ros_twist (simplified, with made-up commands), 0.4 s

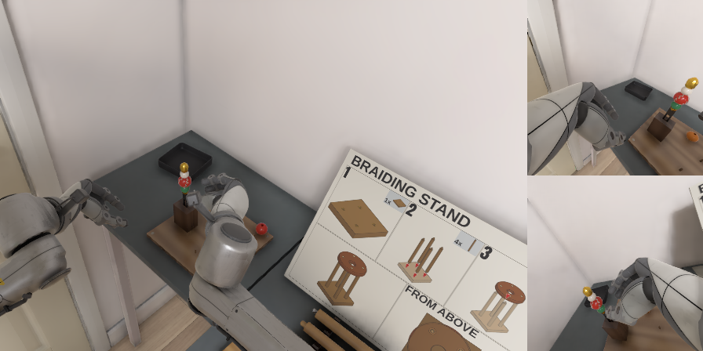R 661 7 150, 35 80 -48, 93 -37 4, 24, tips 15 31 134, 26 71 136, 7 71 135, -11 43 71. L 584 151 90, 46 -48 -75, -72 -70 0, 15, tips 15 -29 135, 17 -72 135, 7 -47 80, -11 -44 71. Base. Camera 128 -264 737, 72 20 -67, 35 -93 10

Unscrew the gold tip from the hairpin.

right_twist: {linear: {x: -0.004, y: 0.001, z: 0.075}, angular: {x: -0.62, y: 0.62, z: -0.54}}
right_gripper: {position: 0.024}
right_thumb: {thumb_x: 0.000, thumb_y: 0.000, thumb_z: 0.000}
right_index: {index_x: 0.000, index_y: 0.000, index_z: 0.000}
right_middle: {middle_x: 0.000, middle_y: 0.000, middle_z: 0.000}
right_ring: {ring_x: 0.000, ring_y: 0.000, ring_z: 0.000}
left_twist: {linear: {x: 0.001, y: 0.001, z: 0.000}, angular: {x: 0.00, y: 0.00, z: 0.00}}
left_gripper: {position: 0.015}
left_thumb: {thumb_x: 0.000, thumb_y: 0.000, thumb_z: 0.000}
left_index: {index_x: 0.000, index_y: 0.000, index_z: 0.000}
left_middle: {middle_x: 0.000, middle_y: 0.000, middle_z: 0.000}
left_ring: {ring_x: 0.000, ring_y: 0.000, ring_z: 0.000}
cmd_vel: {linear: {x: 0.000, y: 0.000}, angular: {z: 0.000}}
